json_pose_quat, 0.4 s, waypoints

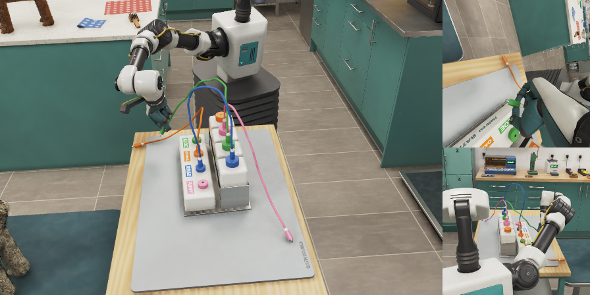R 463 -508 961, 27 36 -89, -95 -5 -31, 1, tips 17 36 106, 19 58 108, 7 45 63, -10 42 56, -22 42 51. Base. Camera 1669 -867 1741, -75 35 -57, 44 90 -3
{"arm": {"position": [0.463, -0.508, 0.961], "rotation": [0.233, -0.724, 0.649, 0.021], "gripper": 0.001, "thumb": [0.017, 0.036, 0.106], "index": [0.019, 0.058, 0.108], "middle": [0.007, 0.045, 0.063], "ring": [-0.010, 0.042, 0.056], "little": [-0.022, 0.042, 0.051]}, "base": [0.000, 0.000, 0.000]}

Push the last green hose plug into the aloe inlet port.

{"arm": {"position": [0.472, -0.475, 0.996], "rotation": [0.382, -0.548, 0.740, 0.072], "gripper": 0.000, "thumb": [0.021, 0.060, 0.089], "index": [0.024, 0.034, 0.090], "middle": [0.007, 0.045, 0.062], "ring": [-0.011, 0.043, 0.056], "little": [-0.022, 0.042, 0.050]}}
